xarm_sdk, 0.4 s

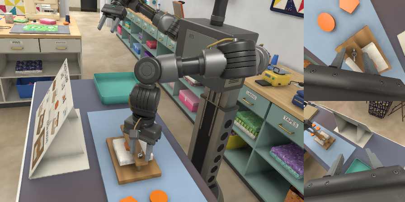R 501 -253 380, 58 40 -71, 57 -82 0, 61. L 607 316 107, 0 0 -100, 49 -87 0, 47. Base. Camera 929 819 628, -50 -73 -47, -85 52 10
right.set_servo_cartesian([501.2, -253.4, 379.5, 179.8, -45.0, 35.0])
right.set_gripper_position(470)
left.set_servo_cartesian([607.3, 316.2, 107.1, -179.8, -0.2, 29.4])
left.set_gripper_position(367)
base.move(0.0, 0.0, 0.0)

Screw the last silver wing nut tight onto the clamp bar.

right.set_servo_cartesian([501.2, -253.3, 379.6, 179.8, -45.0, 35.0])
left.set_servo_cartesian([606.6, 316.8, 120.5, -179.8, -0.2, 29.4])
